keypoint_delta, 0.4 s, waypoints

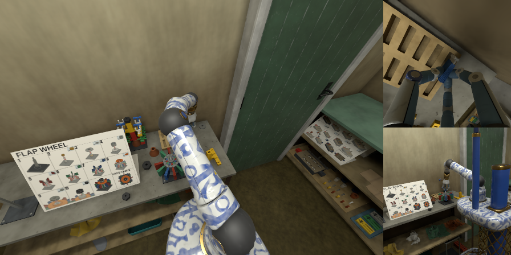R -23 687 691, -8 97 22, 93 -1 37, 7, tips 0 -15 145, 7 7 143, -8 7 143. Base. Camera 748, 0 72 70, 100 0 0

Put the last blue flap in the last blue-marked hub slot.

R493437498521503489496499498t500516491i493487493m509488492 B500500500
